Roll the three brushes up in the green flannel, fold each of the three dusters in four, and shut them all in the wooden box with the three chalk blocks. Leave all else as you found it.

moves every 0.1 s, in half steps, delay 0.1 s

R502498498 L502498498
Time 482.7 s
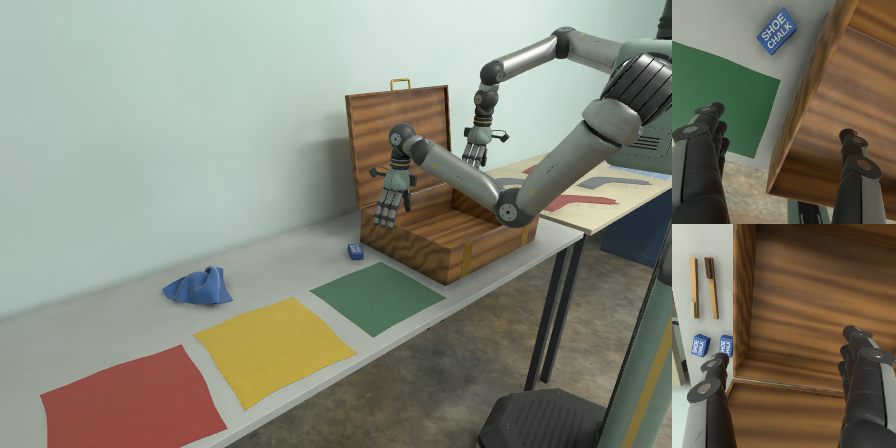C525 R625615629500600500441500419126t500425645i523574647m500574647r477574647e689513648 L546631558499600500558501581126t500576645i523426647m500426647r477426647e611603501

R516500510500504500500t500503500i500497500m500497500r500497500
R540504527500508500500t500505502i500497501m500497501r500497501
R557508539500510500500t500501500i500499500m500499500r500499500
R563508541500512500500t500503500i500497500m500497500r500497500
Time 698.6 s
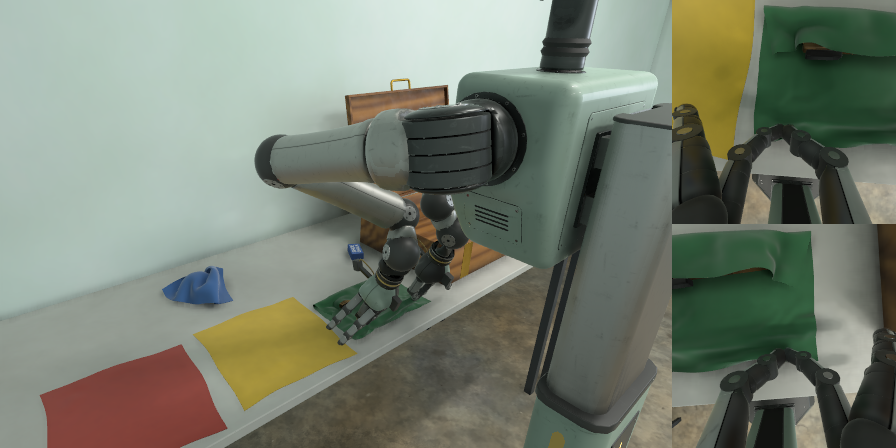C525 R556665501479593531578497563000t500494645i523595635m500505648r477596634e588564541 L519664472473592527576503565000t500505645i523405636m500495648r477405635e476561451

Ri500498501r500496502 Li500496497r500499499
Ri500503497r500503498 L500498498t500500499i500494495m500503497r500495496
Rt500511495i500499500m500482491r500499501 Lt500491495i500500499m500516491r500504502
Rt500512494i500493504m500480489r500493504 Lt500494497i500507505m500511495r500507504
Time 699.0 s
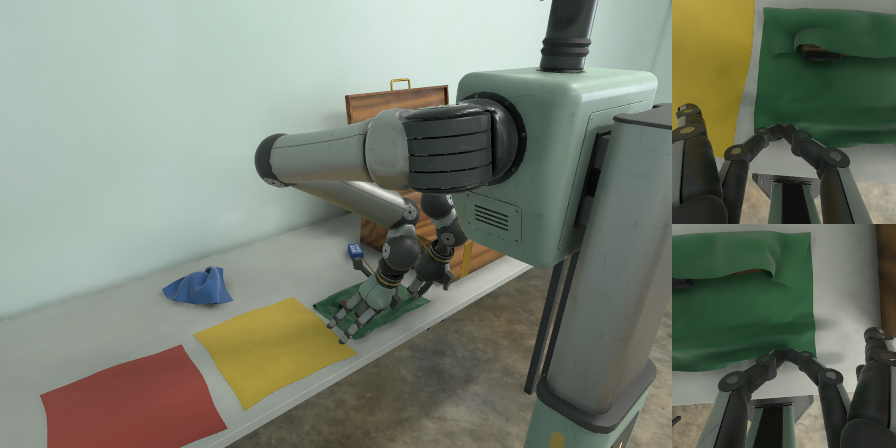C525 R556665501479593531578497563000t500493645i523593636m500507648r477594636e588564541 L519664472473592527576503565000t500507645i523404635m500493647r477405635e476561450

Rt500506497i500493504m500490495r500493504 Lt500497499i500505504m500506498r500507504
R502500500498500498500t500502498m500494497 L502500498498500498500t500498499i500499499m500505498r500503502
R502500500490500492500t500498499i500504498m500498498r500505497 L500500496490500492500t500502500m500501499r500496498
R504498502484500488500t500497500i500510494m500501499r500510493 L498498496484500486500t500504500i500489491m500499499r500491494
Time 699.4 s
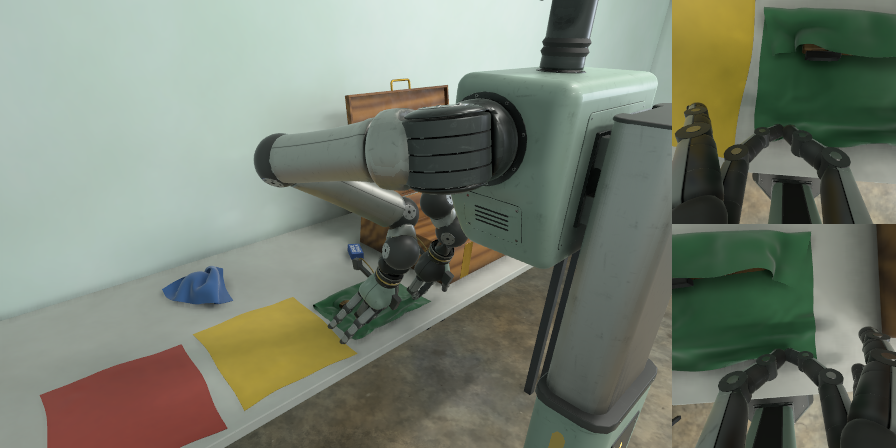C525 R557665501480593530578496563000t500494645i523586640m500506647r477587640e589563542 L519664472474593526576503565000t500507644i523411640m500493647r477412639e475561450

R506498502482500486500t500493500i500515489m500506500r500512491 L498498494482500484500t500508500i500490492m500493500r500488492
R506500500482500486500t500496500i500511492m500504500r500511492 L498498492482500484500t500504500i500490492m500496500r500489492
R504500502480500486500t500494500i500508494m500506500 L498498494484500484500t500506500m500494500
R504498502480500486500t500497500m500503500r500504497 L498500496484500484500t500503500i500495496m500497500
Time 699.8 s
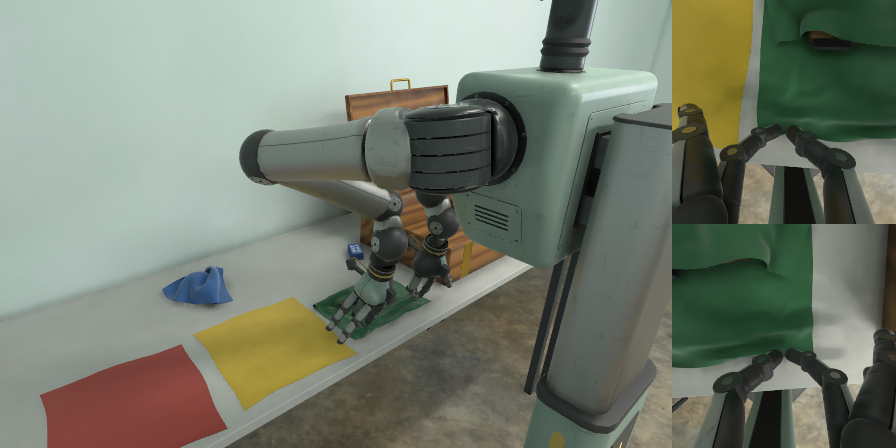C525 R558665502490598517578497563005t500488644i523601630m500511647r477601631e598560547 L519664471485598512576503564006t500513644i523405635m500489647r477399630e468557443

R504500502482500486500t500494500m500505500 L498500496482500484500t500506500i500497497m500495500
R506504502484500486500t500497500m500503500 L498502496484500484500t500503500i500496497m500497500
R504506502488500490500t500494500m500505500 L498506496488500488500t500505500i500496496m500495500
R504510500492500494500t500493501m500507500r500501499 L500512496492500494500t500507500i500496497m500493500r500498498
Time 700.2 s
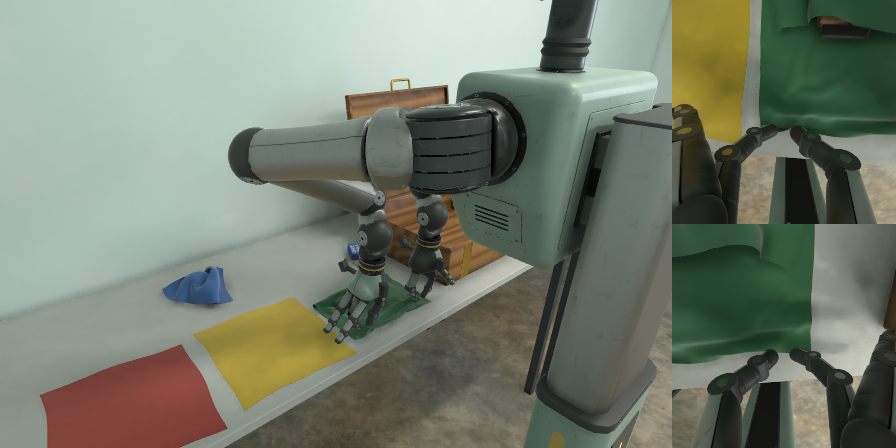C525 R559666502500600504577497563014t500483644i523602630m500515647r477602630e601559548 L518665470497600500577502564015t500517645i523403634m500484647r477399630e466556439

R504514500t500492501m500508500 L502516496t500507501i500496496m500493500
R504516500 L502514496
Rm500503500 L500508498t500503500i500497497
Rt500498500 L500502498t500502500
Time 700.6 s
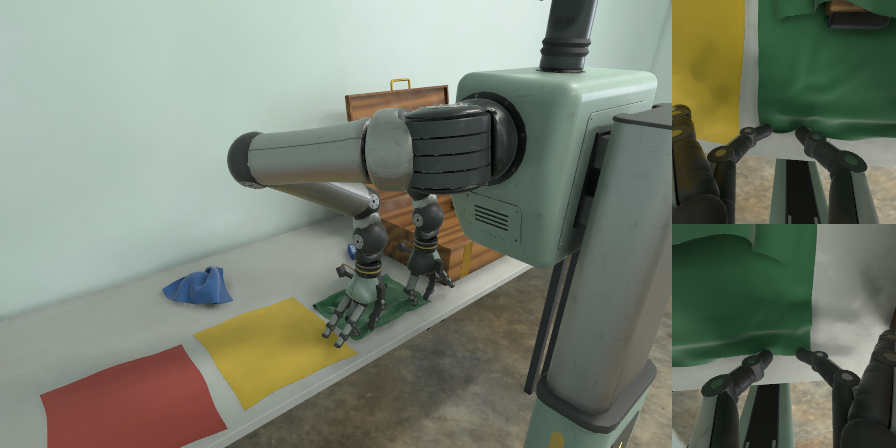C525 R559669502502600501577498563029t500476645i523602630m500523647r477601630e602561548 L518668470498600498577503564028t500523645i523400631m500478647r477399631e466558439

hold
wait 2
R502500500
R502502500 L502502498
R502504498 L500504498
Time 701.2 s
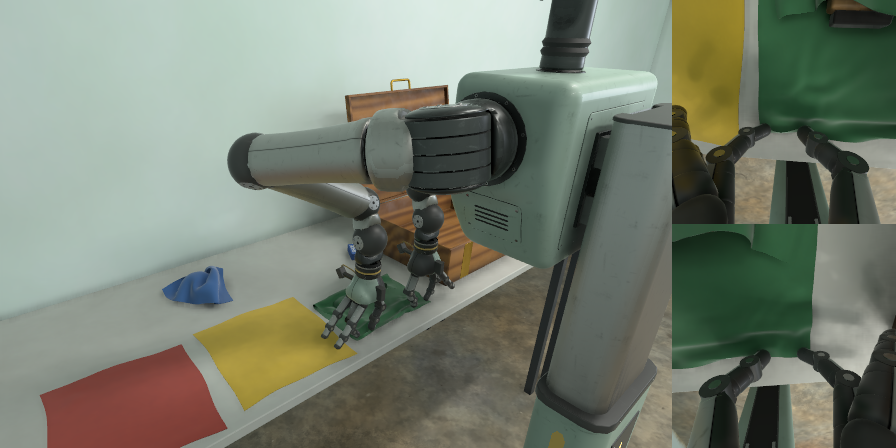C525 R559669503502600501577498563030t500475645i523602630m500523647r477601630e602561548 L518668470498600498577503564030t500525645i523398630m500477647r477399631e466558439

R500504498 L500506500
R500504498 L500504500
R502506498 L500506498
hold
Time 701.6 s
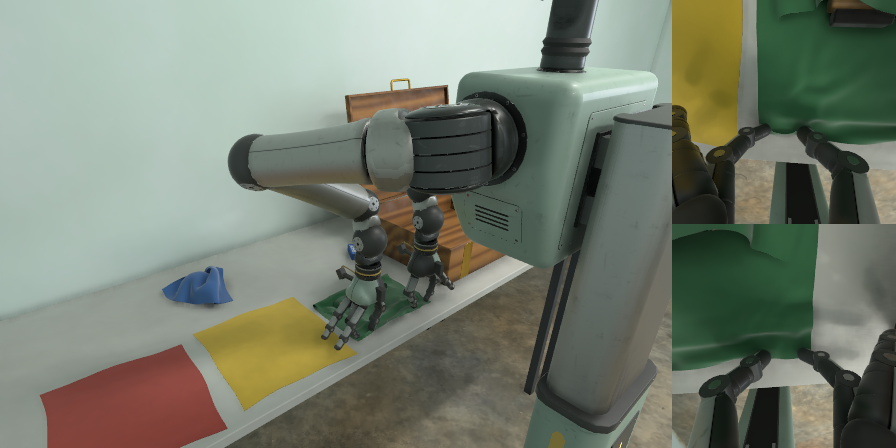C525 R559670502502600501577498563030t500476645i523602630m500523647r477601630e602561548 L518669470498600498577503564030t500524645i523398630m500477647r477399631e466559439

R502504500 L500504498
hold
Lt500502501
hold
Rt500498501
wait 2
Rt500501501m500497500 Lt500499501m500503500
R500504498t500504500m500495500 L502504500t500496501m500506500
R498504496m500495500 L504504502
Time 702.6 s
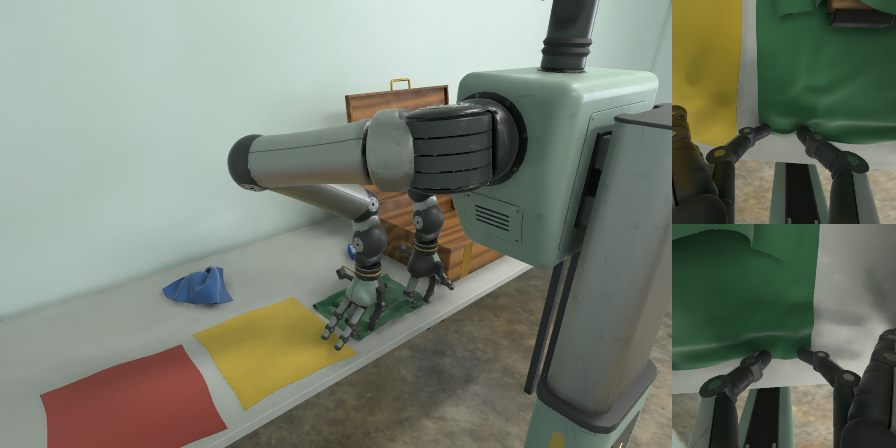C525 R559670502501600501577498563026t500477645i523602630m500521647r477601630e602561548 L519669470498600498577502564026t500523645i523398630m500479647r477399631e466559439

R496504494t500505500m500495500 L506506502t500495500m500506500
R496504494t500504500m500495500 L506506502t500495500m500506500
R496504494t500504500m500495500 L504504502t500496500m500506500
R498504496t500504501m500495500 L506504502t500496501m500506500
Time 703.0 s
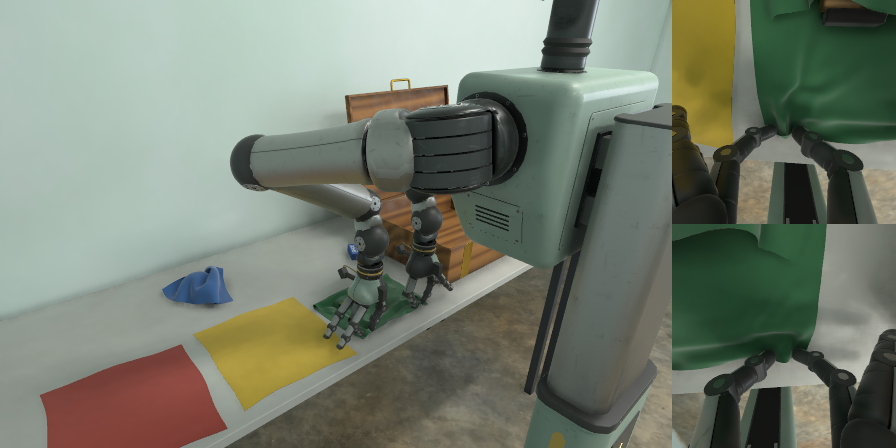C525 R558670501502600501577498563016t500482644i523602630m500516646r477601630e601561547 L520669471498600498577502564015t500518644i523398630m500485647r477399631e467559440

R496504496m500496500 L506504502t500496501m500505500
R496504494t500503501m500496500 L506504502t500496501m500505500
R496504494t500503500m500496500 L506506502t500496501m500505500
Rt500503501m500496501 L504504502t500496501m500505500
